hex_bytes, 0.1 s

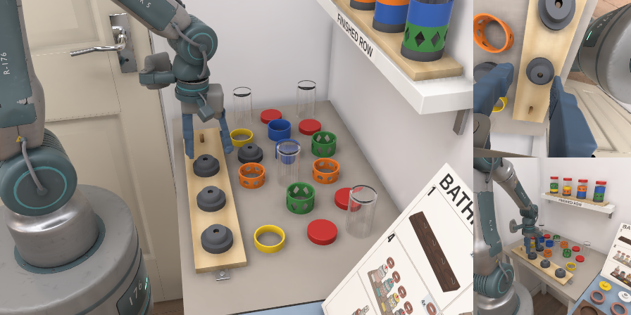R -122 573 808, -9 100 -1, -99 -9 -14, 65. Camera 639, -3 59 80, 100 5 0

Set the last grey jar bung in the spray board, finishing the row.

7E37547CC7F580B72D488
